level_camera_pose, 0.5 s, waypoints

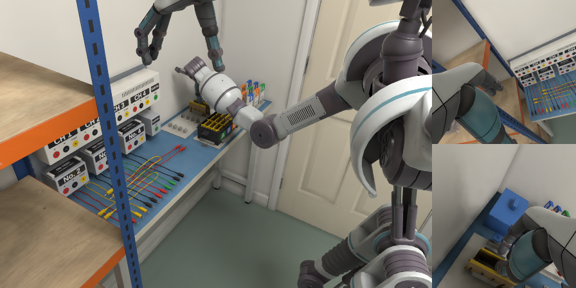R -36 776 1465, -6 100 4, 52 0 86, 10, tips 22 42 153, 30 74 154, 6 72 155. L -54 235 617, 0 100 0, 96 0 -28, 119, tips 21 14 152, 30 -130 154, 6 -130 154. Base. Camera 1651, 2 58 81, 100 -4 0
R491694616494600504552500586010t500500500i500500500m500500500 L487559404500600500596500472119t500500500i500500500m500500500 B500500500

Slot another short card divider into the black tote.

R491694616494600504552500586000t500502500i500493500m500495499
